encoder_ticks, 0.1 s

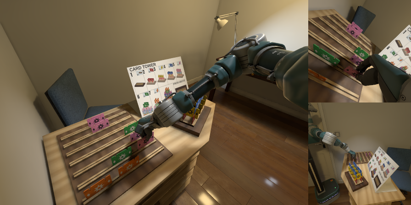R joints 65 81 -102 120 24 -59 97, 427 -353 70, -1 1 -100, 87 -50 -2, 0, tips 15 41 124, 24 53 126, 6 54 125, -10 40 60, -21 40 55. Torso joints 764. Base. Camera 253 30 544, 29 -78 -56, -93 -36 2
2788,2969,887,3417,2319,1374,3156,0,15,41,124,24,53,126,6,54,125,-10,40,60,-21,40,55,764,0,0,2048

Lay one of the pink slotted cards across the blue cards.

2816,3004,918,3454,2375,1343,3113,0,16,53,120,22,46,123,6,49,123,-10,41,58,-21,40,53,764,0,0,2048
